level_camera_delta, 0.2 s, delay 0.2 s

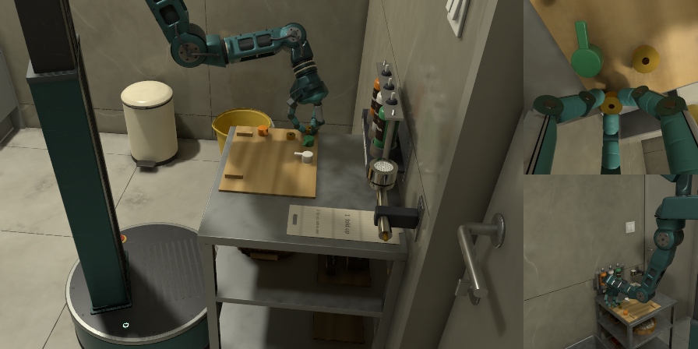R 138 744 1204, 8 100 0, -48 4 88, 18, tips 0 -17 152, 15 9 152, -16 9 152. Base. Camera 773, 1 60 80, 100 -1 0

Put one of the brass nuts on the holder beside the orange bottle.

R520425501500500486485t500511495i486492492m513492493
